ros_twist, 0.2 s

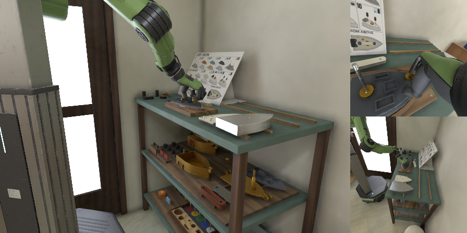R 325 -517 847, 29 -4 -95, 1 -100 5, 10, tips 18 29 107, 18 64 109, 6 45 65, -10 42 58. Base. Camera -694 -645 1050, 94 20 -26, 21 -98 -1

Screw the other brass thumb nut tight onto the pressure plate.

twist: {linear: {x: -0.001, y: -0.002, z: -0.017}, angular: {x: 0.02, y: 0.05, z: 0.00}}
gripper: {position: 0.008}
thumb: {thumb_x: 0.000, thumb_y: 0.000, thumb_z: 0.000}
index: {index_x: 0.000, index_y: 0.000, index_z: 0.000}
middle: {middle_x: 0.000, middle_y: 0.000, middle_z: 0.000}
ring: {ring_x: 0.000, ring_y: 0.000, ring_z: 0.000}
cmd_vel: {linear: {x: 0.000, y: 0.000}, angular: {z: 0.00}}
